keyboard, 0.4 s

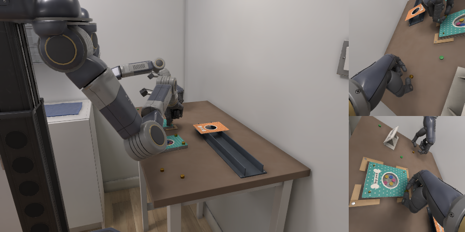R -22 404 987, 0 100 0, 20 0 98, 2, tips 17 34 106, 18 56 108, 7 45 63, -10 44 55, -22 42 51. L -2 393 1227, 0 100 0, -83 0 56, 10, tips 17 -29 107, 17 -65 108, 6 -43 74, -10 -40 66, -21 -39 60. Base. Camera 416, 0 34 94, 100 1 0

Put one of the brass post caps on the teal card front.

R> z7 thumb 0 -6 2 index -1 9 1
